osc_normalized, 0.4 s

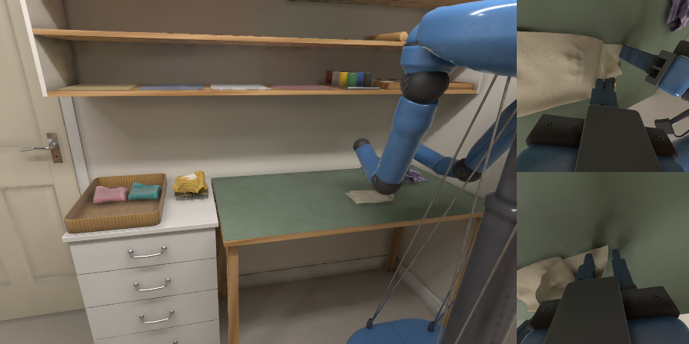R 537 -129 28, 0 4 -100, -18 -98 -4, 31. L 499 -22 77, -1 -58 -81, -2 -81 58, 2. Base. Camera -646 844 620, 91 -20 -36, -21 -98 2

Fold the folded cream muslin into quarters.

[0.003, 0.001, -0.083, -0.009, 0.006, -0.052, 0.34, 0.000, 0.000, 0.000, 0.000, 0.000, 0.000, 1.00, 0.000, 0.000, 0.000]
